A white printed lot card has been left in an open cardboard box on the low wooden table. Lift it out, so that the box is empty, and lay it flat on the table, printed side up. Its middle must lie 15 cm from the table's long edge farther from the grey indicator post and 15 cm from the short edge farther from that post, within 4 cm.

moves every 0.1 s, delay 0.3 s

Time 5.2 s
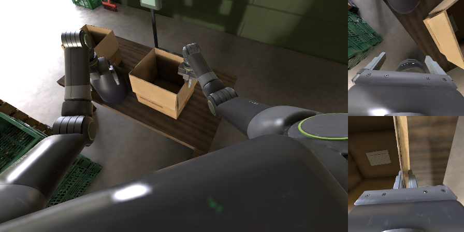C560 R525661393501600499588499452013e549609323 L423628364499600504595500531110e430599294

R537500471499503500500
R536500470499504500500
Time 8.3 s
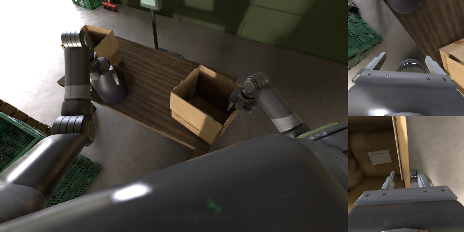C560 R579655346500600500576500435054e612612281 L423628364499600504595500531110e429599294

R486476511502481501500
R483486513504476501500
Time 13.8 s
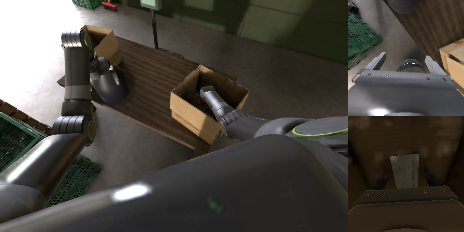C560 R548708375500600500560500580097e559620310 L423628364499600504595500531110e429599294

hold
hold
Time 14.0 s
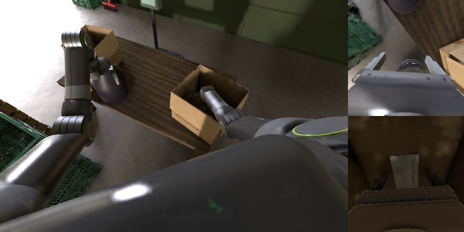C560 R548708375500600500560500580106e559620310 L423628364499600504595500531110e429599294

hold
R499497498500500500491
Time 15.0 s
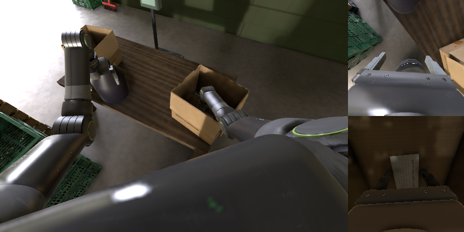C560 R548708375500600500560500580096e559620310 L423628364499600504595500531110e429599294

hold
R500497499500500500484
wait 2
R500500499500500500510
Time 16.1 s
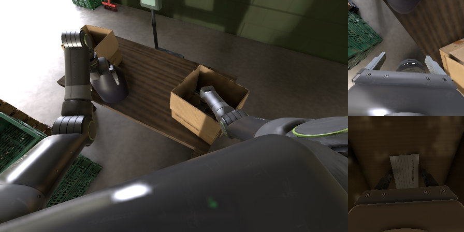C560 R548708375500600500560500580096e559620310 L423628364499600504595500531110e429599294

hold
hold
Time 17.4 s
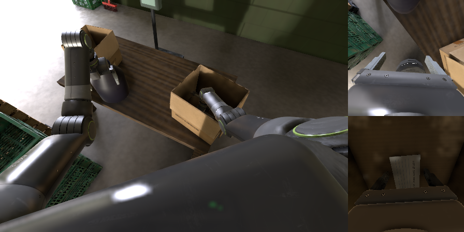C560 R547711374500600500560500580096e557619312 L423628364499600504595500531110e429599294

hold
hold
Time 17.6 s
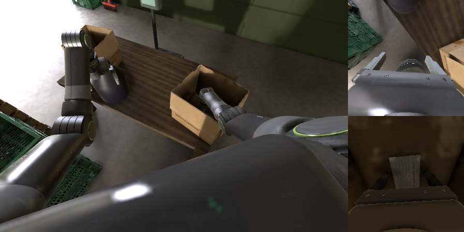C560 R548711375500600500560500580096e557618313 L423627364499600504595500531110e429599294

hold
hold
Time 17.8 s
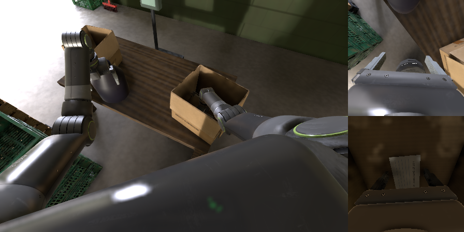C560 R548711374500600500560500580096e557619312 L423628364499600504595500531110e429599294

hold
R500498499500500500486
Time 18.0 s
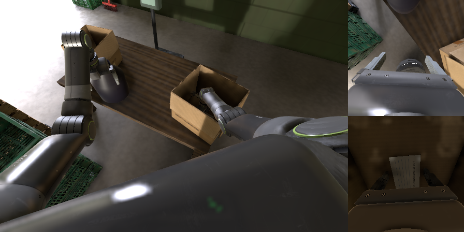C560 R547711374500600500560500580096e557619312 L423627364499600504595500531110e429599294

hold
hold
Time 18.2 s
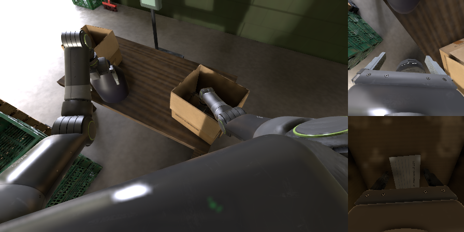C560 R547711374500600500560500580096e557619312 L423627364499600504595500531110e429599294

hold
hold
hold
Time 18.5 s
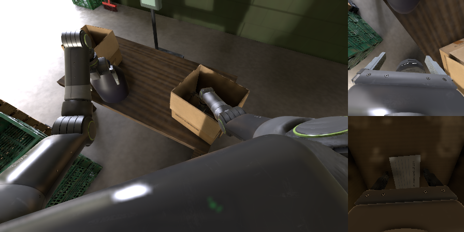C560 R547711375500600500560500580082e557618312 L423628364499600504595500531110e429599294

R500499498501500500493
hold
R500498498500500500500
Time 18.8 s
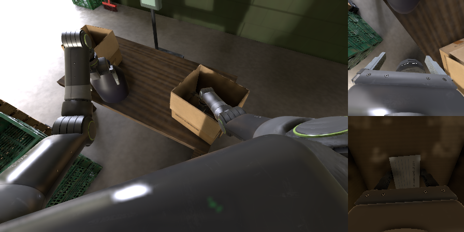C560 R547711375500600500560500580082e557618312 L423628364499600504595500531110e429599294

hold
hold
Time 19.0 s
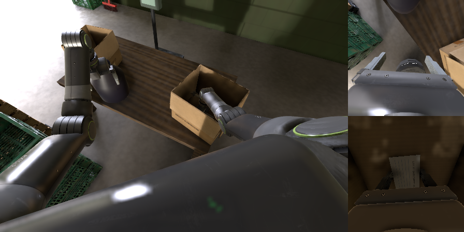C560 R548711375500600500560500580076e557619312 L423628364499600504595500531110e429599294

hold
hold
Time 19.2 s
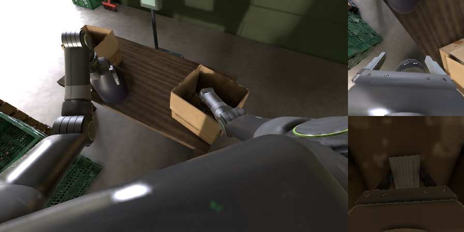C560 R548711374500600500560500580076e557619312 L423628364499600504595500531110e429599294

hold
hold
R499498498
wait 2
R500498499
R500497499
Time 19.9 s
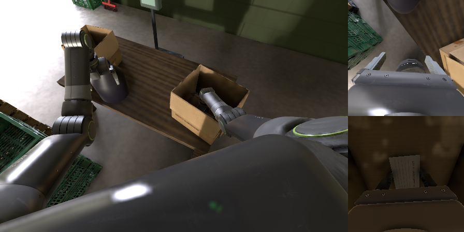C560 R547711374500600500560500580076e557619311 L423628364499600504595500531110e429599294

R500488499
R500477499
R500463499
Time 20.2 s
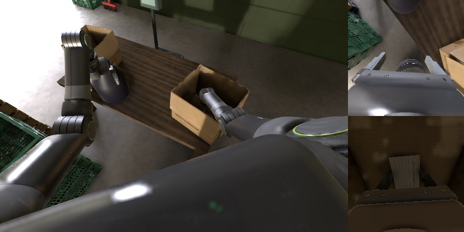C560 R547711374500600500560500580076e557619311 L423628364499600504595500531110e429599294

R500453499
R500448499
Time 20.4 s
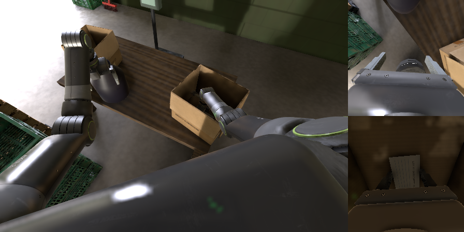C560 R547709374500600500560500580076e558620310 L423628364499600504595500531110e429599294

R500446499
R500446499
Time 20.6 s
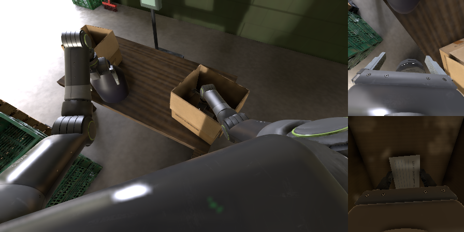C560 R547699374500600500560500580076e563623305 L423628364499600504595500531110e429599294

R500446499
R499446500501501501500
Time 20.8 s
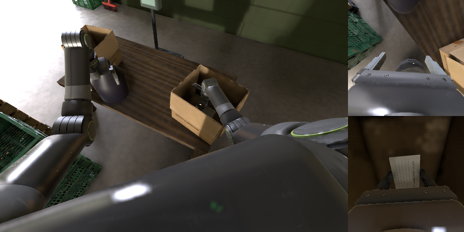C560 R547691374500600501560499580076e565624304 L423628364499600504595500531110e429599294

R500445501503501502500
R499445501507501503500
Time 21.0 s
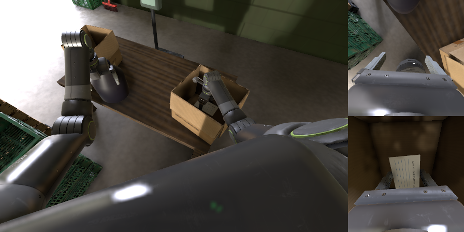C560 R547676374500600501560499580076e569623304 L423628364499600504595500531110e429599294

R499447501510501505500
R506453496509501505500
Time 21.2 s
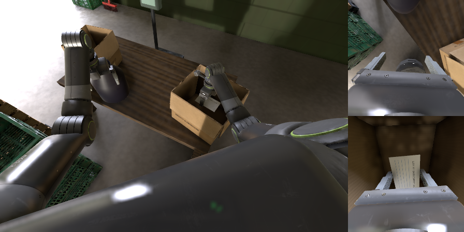C560 R547664374499600502561499579076e572621305 L423628364499600504595500531110e429599294

R515461489505501504500
R526475480
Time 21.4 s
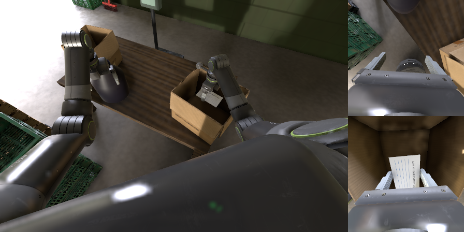C560 R547653375497600509561495579076e576620305 L423628364499600504595500531110e429599294

R535487472499501501500
R541495467496501500500
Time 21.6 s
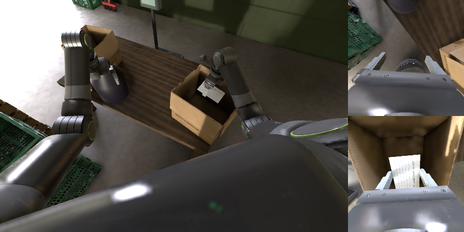C560 R549643373493599515562492578076e584618305 L423628364499600504595500531110e429599294

R542498466494501498500
R543500466493501496500
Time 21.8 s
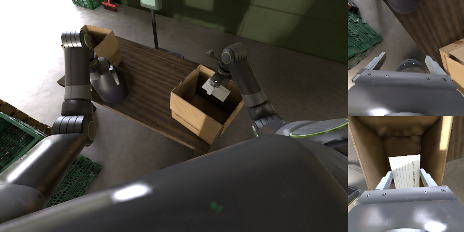C560 R556639368492599515562493578076e595614301 L423628364499600504595500531110e429599294

R543500466492501496500
R543499465493501496500
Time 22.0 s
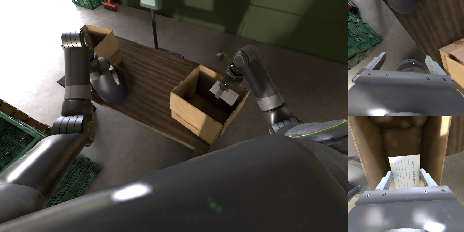C560 R562638363492599513563495577076e601612298 L423627364499600504595500531110e429599294

R542499466495501497500
R539503469497501498500
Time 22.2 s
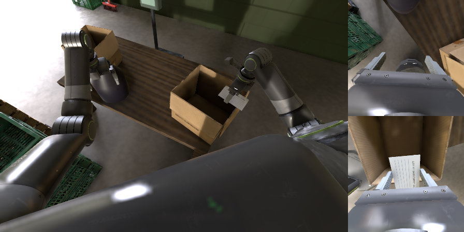C560 R572638356495600508563497577076e612606293 L423627364499600504595500531110e429599294

R535509472
R524522480
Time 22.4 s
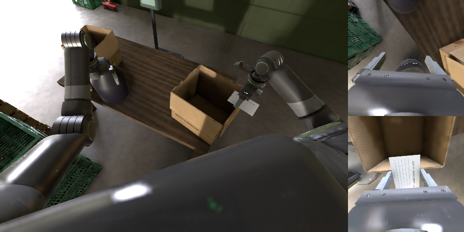C560 R584638346499600502564499577076e627592283 L423628364499600504595500531110e429599294

R514536489
R506546495
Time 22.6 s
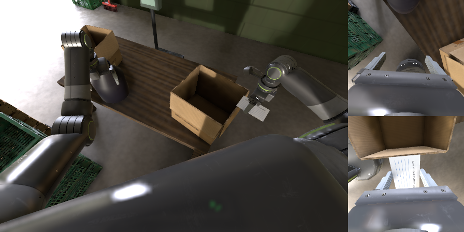C560 R590639341500600500565500576076e631587280 L423627364499600504595500531110e429599294

R501550497
R499552499
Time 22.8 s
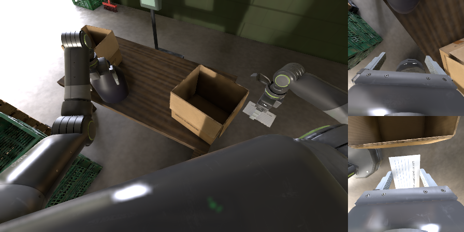C560 R597646337500600500565500576076e634585273 L423627364499600504595500531110e429599294

R499551499
R499550499
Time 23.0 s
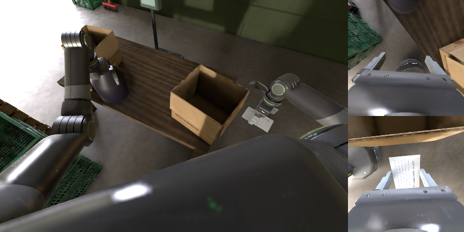C560 R598657336500600500565500576076e628596269 L423628364499600504595500531110e429599294

R500547499
R500536500
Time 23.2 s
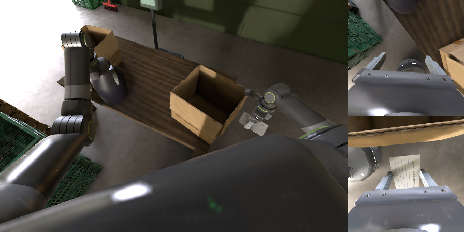C560 R598669336500600499565501576076e621606267 L423628364499600504595500531110e429599294

R499524500
R500512499
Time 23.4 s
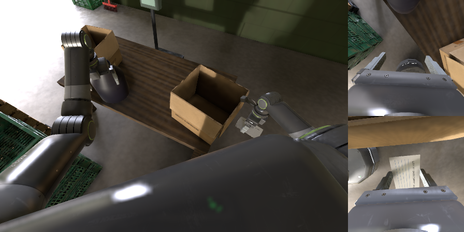C560 R598680335500600499565501576076e615612266 L423628364499600504595500531110e429599294

R500503499
hold
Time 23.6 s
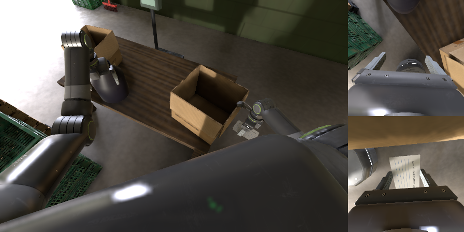C560 R598687336500600499565501576076e612615266 L423628364499600504595500531110e429599294

hold
hold
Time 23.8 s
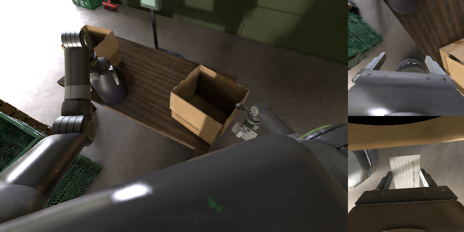C560 R598689335500600500565500576076e611616266 L423628364499600504595500531110e429599294

R493499505
R486499511
R484499513
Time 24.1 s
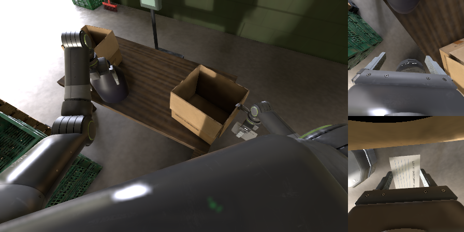C560 R598689336500600500565500576076e611616266 L423628364499600504595500531110e429599294

R485498513
R483498516500499500500
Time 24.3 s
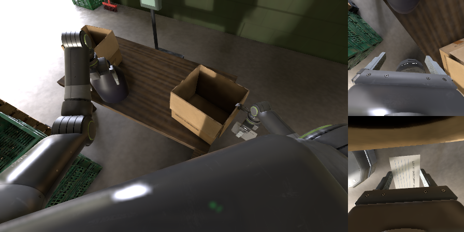C560 R596690337500600500565500576076e609618268 L423627364499600504595500531110e429599294

R480499521501498500500
R477499524500497500500
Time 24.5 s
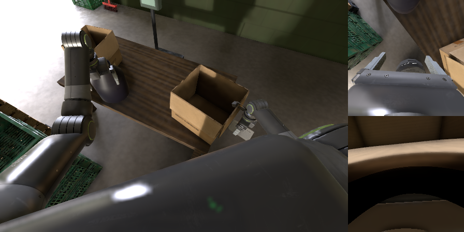C560 R593690340500600500565500576076e607619269 L423628364499600504595500531110e429599294

R475499525
R474499524500498500500
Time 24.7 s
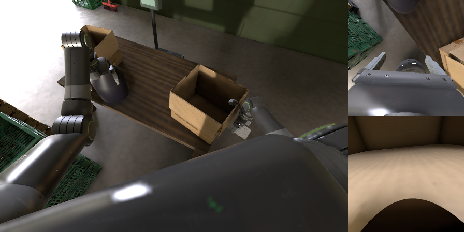C560 R590689343500600500564500577076e604620273 L423627364499600504595500531110e429599294

R475499524500497499500
R476498524500497499500
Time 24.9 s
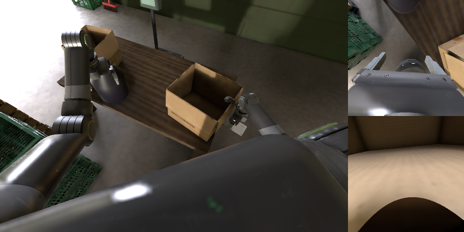C560 R585689348500600500563500578076e599622278 L423627364499600504595500531110e429599294

R475498524500497500500
R473499523500497500500
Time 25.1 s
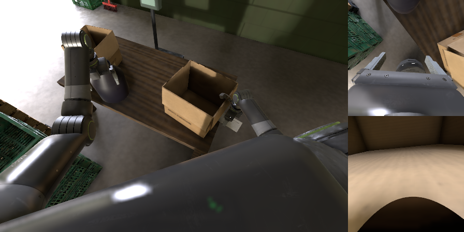C560 R578690355500600500561500579076e591624285 L423628364499600504595500531110e429599294

R474499523500497499500
R474499523500498499500
